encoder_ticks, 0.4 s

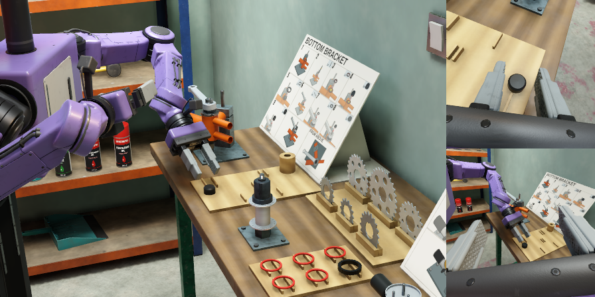R joints 145 111 62 116 9 -91 132, 363 -306 1214, 16 99 -7, 95 -13 29, 94. L joints 83 52 78 131 22 42 43, 458 5 922, 51 -64 -58, -78 -62 0, 40. Torso joints 726. Camera 697 -1582 1645, -11 92 -38, 99 11 -4
3699,3311,2749,3372,2152,1007,3547,94,2989,2639,2937,3534,2298,2528,2532,40,726

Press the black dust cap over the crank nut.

3699,3311,2749,3373,2152,1007,3547,94,2937,2607,2932,3488,2235,2508,2561,40,726
